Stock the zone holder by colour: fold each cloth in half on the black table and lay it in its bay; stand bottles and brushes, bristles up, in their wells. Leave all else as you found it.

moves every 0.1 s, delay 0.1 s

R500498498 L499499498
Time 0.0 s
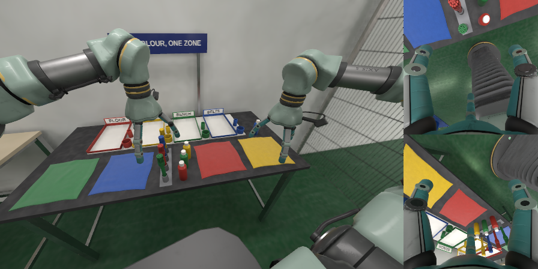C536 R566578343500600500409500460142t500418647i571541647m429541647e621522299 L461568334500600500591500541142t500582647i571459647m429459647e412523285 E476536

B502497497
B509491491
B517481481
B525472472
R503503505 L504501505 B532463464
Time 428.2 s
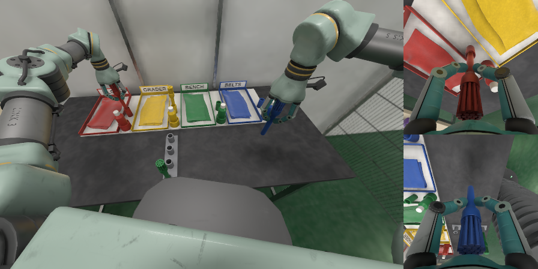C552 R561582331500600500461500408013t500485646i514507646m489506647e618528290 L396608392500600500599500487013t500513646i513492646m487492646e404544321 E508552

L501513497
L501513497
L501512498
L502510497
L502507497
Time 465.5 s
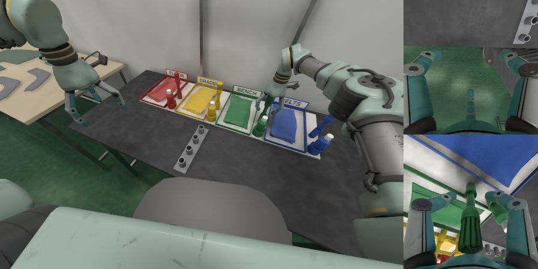C552 R583614381500600500460500408062t500461646i534519646m466519646e593548311 L420574333500600500599500513117t500567647i558467647m442467647e371529284 E508552

R501463498
R501460498
R501459497
R501460497
R501464497
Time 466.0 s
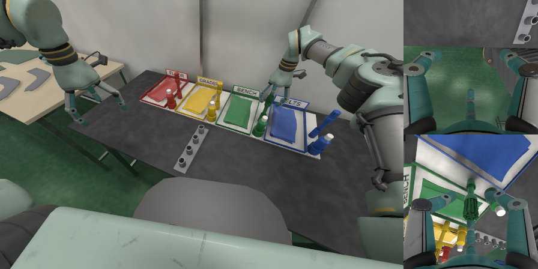C552 R583598381500600500460500408062t500461646i534519646m466519646e592538310 L420574333500600500599500513117t500567647i558467647m442467647e371529284 E508552

R501470498
R500476495t500497500i502501500m498501500
R499481490
R498483484t500495500i504502500m496502500
R498484479
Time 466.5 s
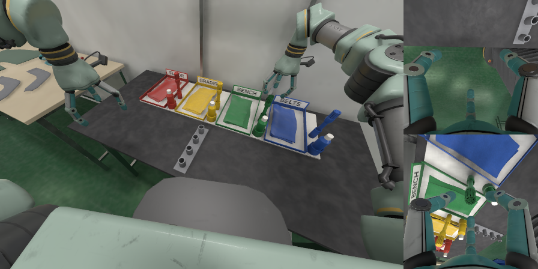C552 R583588380500600500460500408066t500459646i535520646m465520646e592532309 L420574333500600500599500513117t500567647i558467647m442467647e371529284 E508552

R498484475t500495500i505503500m495503500
R498484473
R498485470t500495500i505503500m495503500
R499487468
R501488464t500495500i505503500m496503500e529497480
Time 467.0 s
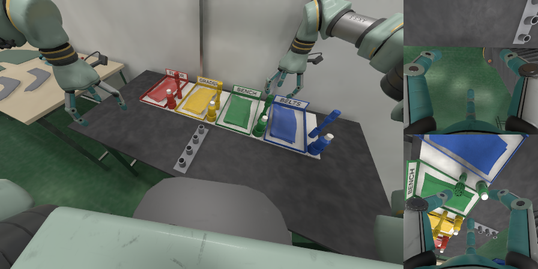C552 R582582371500600501460500408079t500452646i541524646m459524646e603526301 L420574333500600500599500513117t500567647i558467647m442467647e371529284 E508552

R504489460m497502500e531497477
R507489455t500495500i505503500m495503500
R509489451
R511490447t500495500i505503500m495503500
R512490445i503502500
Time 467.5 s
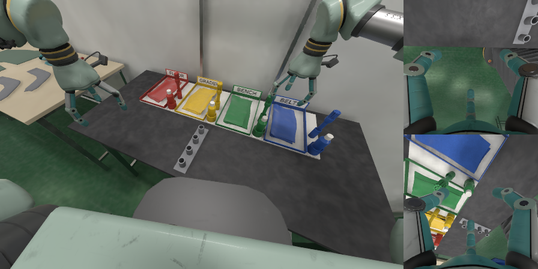C552 R584578354500600501460501408092t500446646i547527647m453527646e618525289 L420574333500600500599500513117t500567647i558467647m442467647e371529284 E508552

R513490444t500495500i504503500m495502500
R514491443i503502500m497502500
R515492443t500495500i505503500m495503500
R516492443t500496500
R516493445t500494500i505503500m495503500
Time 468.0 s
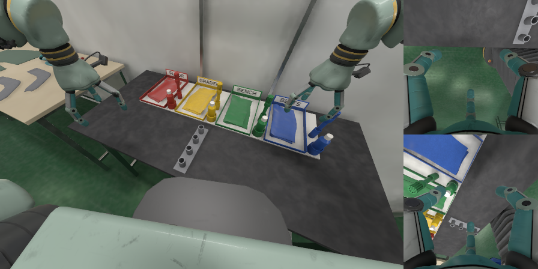C552 R589575332500600501460501408106t500439646i553531647m447531647e631525273 L420574334500600500599500513117t500567647i558467647m442467647e371529284 E508552

R515493447t500496500
R514494450t500495500i505502500m496502500
R513494455
R512496460t500495500i505502500m495503500
R510497465i503502500
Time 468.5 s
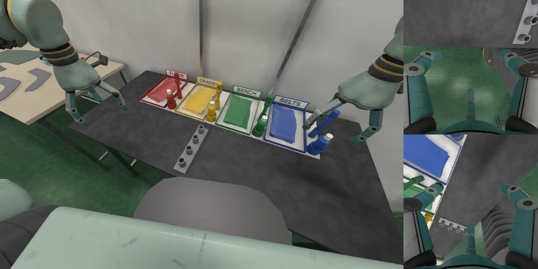C552 R595572313500600501460501408119t500432647i559534647m442533647e639527257 L420574334500600500599500513117t500567647i558467647m442467647e371529285 E508552

R508498474
R505498484
hold
hold
hold
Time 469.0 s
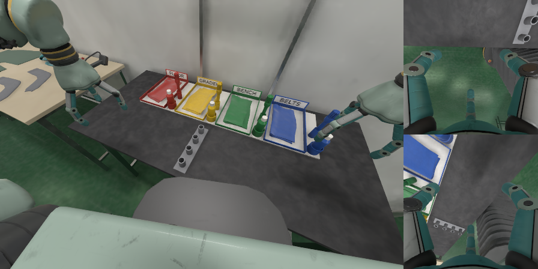C552 R598572305500600500460500408126t500429647i561535647m439536647e641529251 L420574334500600500599500513117t500567647i558467647m442467647e371529285 E508552

hold
hold
hold
R500499500
hold
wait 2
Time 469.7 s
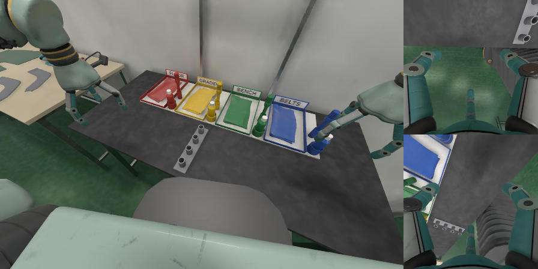C552 R598572305500600500460500408126t500429647i561535647m439536647e641529251 L420574334500600500599500513117t500567647i558467647m442467647e371529285 E508552

hold
hold
hold
hold
hold
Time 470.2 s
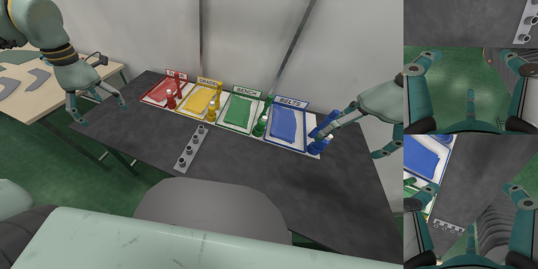C552 R598572305500600500460500408126t500429647i561535647m439536647e641529251 L420574334500600500599500513117t500567647i558467647m442467647e371529285 E508552

hold
hold
hold
hold
hold
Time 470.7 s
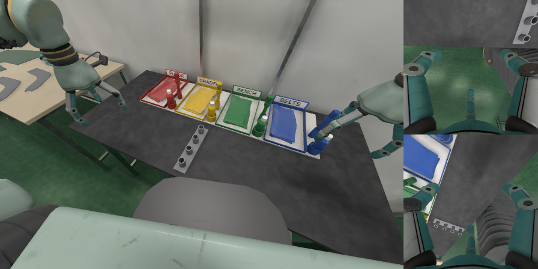C552 R598572305500600500460500408126t500429647i561535647m439536647e641528251 L420574334500600500599500513117t500567647i558467647m442467647e371529285 E508552

done
